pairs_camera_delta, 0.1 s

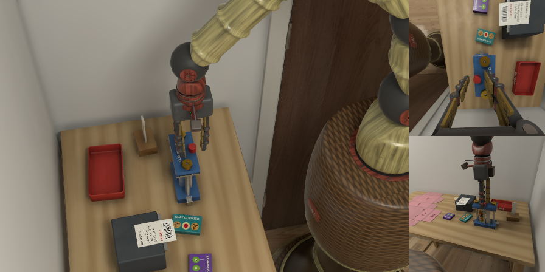R -29 20 1517, 0 63 78, -98 15 -11, 39. Camera 1359, 0 -62 -78

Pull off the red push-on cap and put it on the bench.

position x=+0 y=+0 z=+0 grip=-38
